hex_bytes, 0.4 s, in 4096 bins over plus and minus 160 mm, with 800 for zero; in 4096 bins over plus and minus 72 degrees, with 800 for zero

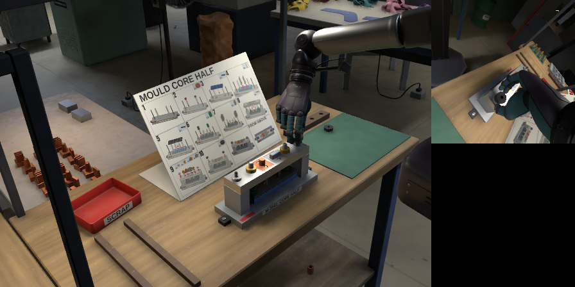R 184 571 1004, -1 100 0, -44 0 -90, 34, tips 15 23 124, 24 72 126, 7 71 125, -10 41 66, -21 39 59. Base. Camera 702, -3 50 86, 100 6 0

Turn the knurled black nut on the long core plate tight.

8037F9807807801800BC67FF83680D8007B38008007C17FF800800800800800800800800800
